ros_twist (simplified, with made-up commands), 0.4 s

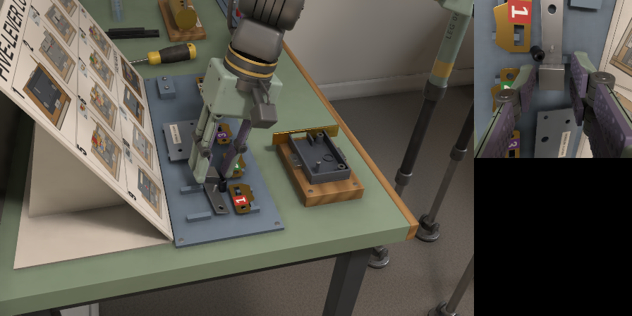R 871 34 44, 29 -7 -96, 93 -20 30, 33. Camera 1123 472 467, -43 -65 -63, -85 53 3

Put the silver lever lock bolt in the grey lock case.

twist: {linear: {x: 0.004, y: 0.000, z: -0.015}, angular: {x: 0.00, y: 0.00, z: 0.00}}
gripper: {position: 0.033}
